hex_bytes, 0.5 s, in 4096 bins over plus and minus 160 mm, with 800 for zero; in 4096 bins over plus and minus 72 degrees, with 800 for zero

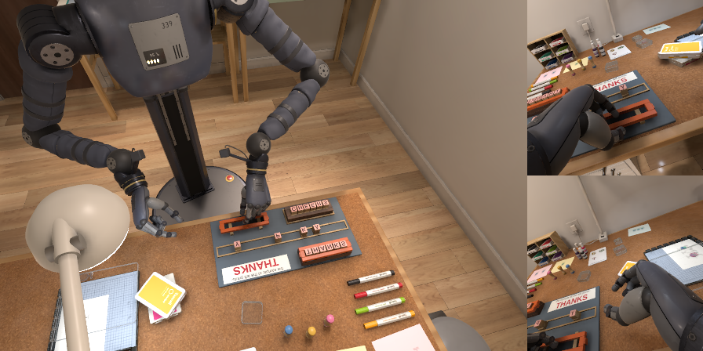R -231 686 358, 80 57 -17, -21 0 -98, 15, tips 15 26 124, 15 67 125, 6 43 74, -10 40 66, -21 39 60. L -56 773 439, -31 92 -24, -28 15 95, 10, tips 15 -29 123, 15 -64 125, 7 -44 63, -10 -42 57, -22 -41 52. Base. Camera 811, 0 79 61, 100 0 0

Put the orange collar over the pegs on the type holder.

800800800800800800D9E8008008008008008008008008008008008008008008007FD7938077788787FBB137FF82780F7F77D28018008018678018098327F980583D800800800
